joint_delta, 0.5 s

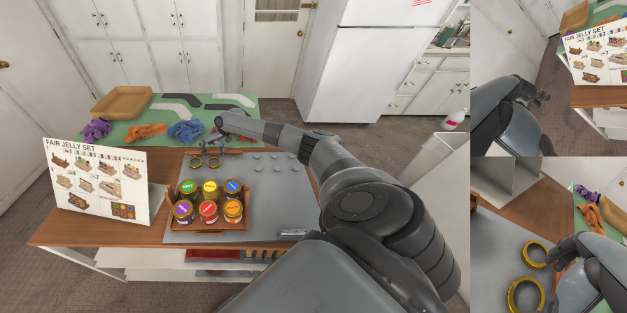R joints 43 53 -46 70 87 -50 -31, 672 -304 96, -3 0 -100, 74 67 -2, 73, tips 17 2 123, 28 92 125, 6 91 124, -13 40 67. L joints -3 65 43 133 77 -103 25, 417 421 445, 0 0 -100, -100 0 0, 96, tips 17 13 122, 29 -106 123, 6 -107 125, -18 -107 121. Torso joints 738. Base. Head -35 46. Camera 117 -46 694, 57 -40 -72, -57 -82 0

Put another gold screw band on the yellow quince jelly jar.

R494482492479479527507500t500500500i500500500m500501500r500500499 L500500499499500500500500 B500500500 E500500
